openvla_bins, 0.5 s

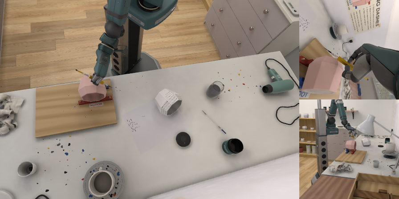R -245 -83 769, -60 51 62, 6 79 -61, 3, tips 18 31 106, 19 55 108, 6 42 69. Base. Camera 891, 12 -39 -91

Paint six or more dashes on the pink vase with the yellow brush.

71 89 124 127 178 162 4 128 128 128 128 128 128 128 128 128 128 128 128
